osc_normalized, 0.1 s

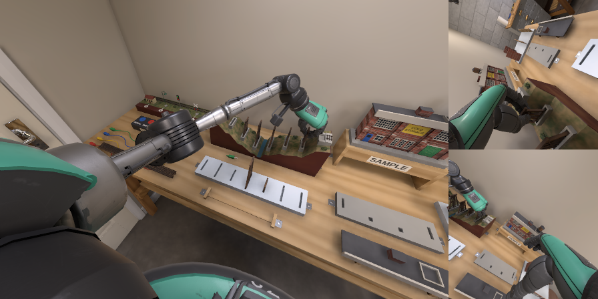R 392 -306 1268, 0 0 -100, 100 0 0, 96, tips 15 -12 123, 21 106 124, 4 106 125, -13 107 122, -28 104 102. L 617 -52 1035, 41 -8 -91, 14 99 -2, 0, tips 16 -39 124, 24 -54 125, 7 -53 126, -10 -43 56, -22 -42 51. Base. Head 24 46. Camera 82 33 1437, 62 28 -73, 41 -91 -1

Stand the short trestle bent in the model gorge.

[0.000, 0.000, 0.000, 0.000, 0.000, 0.000, -1.00, 0.000, 0.000, 0.000, 0.000, 0.000, 0.000, 0.000, 0.000, 0.000, 0.000, 0.000, 0.000, 0.000, 0.000, 0.000, 0.000, 0.002, -0.013, 0.000, 0.000, 0.000, 1.00, 0.000, 0.000, 0.000, 0.000, 0.000, 0.000, 0.000, 0.000, 0.000, 0.000, 0.000, 0.000, 0.000, 0.000, 0.000, 0.000, 0.000, 0.000, 0.000, 0.000]
